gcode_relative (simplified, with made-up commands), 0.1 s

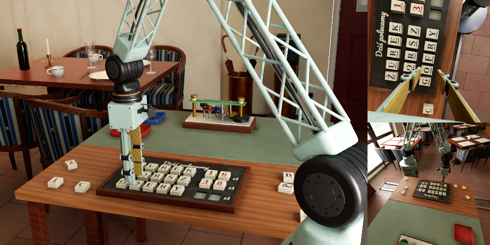R 631 -342 73, -2 0 -100, -1 100 0, 56. Base. Camera 79 854 690, 29 -90 -33, -95 -30 -2

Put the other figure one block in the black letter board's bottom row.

G91 G1 X29.9 Y1.8 Z-0.1
